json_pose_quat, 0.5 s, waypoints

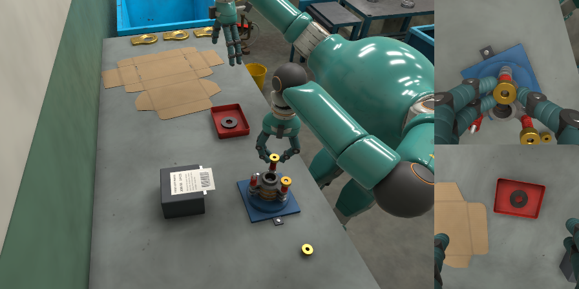R 400 -259 271, 0 0 -100, 0 100 0, 126, tips 0 -75 146, 12 74 147, -12 74 147. L 412 81 124, 1 0 -100, -78 63 -1, 20, tips 0 19 146, 12 -18 146, -12 -18 147. Base. Camera 778 530 715, -29 -66 -70, -91 42 -1
{"right": {"position": [0.400, -0.259, 0.271], "rotation": [0.000, -0.001, -1.000, 0.000], "gripper": 0.126, "thumb": [0.000, -0.075, 0.146], "index": [0.012, 0.074, 0.147], "middle": [-0.012, 0.074, 0.147]}, "left": {"position": [0.412, 0.081, 0.124], "rotation": [0.005, -0.431, 0.902, -0.001], "gripper": 0.020, "thumb": [0.000, 0.019, 0.146], "index": [0.012, -0.018, 0.146], "middle": [-0.012, -0.018, 0.147]}, "base": [0.000, 0.000, 0.000]}

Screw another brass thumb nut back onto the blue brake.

{"right": {"position": [0.400, -0.259, 0.272]}, "left": {"position": [0.411, 0.079, 0.124], "rotation": [0.006, -0.837, 0.548, -0.004], "gripper": 0.033, "thumb": [0.000, 0.025, 0.145], "index": [0.012, -0.025, 0.146], "middle": [-0.012, -0.024, 0.147]}}
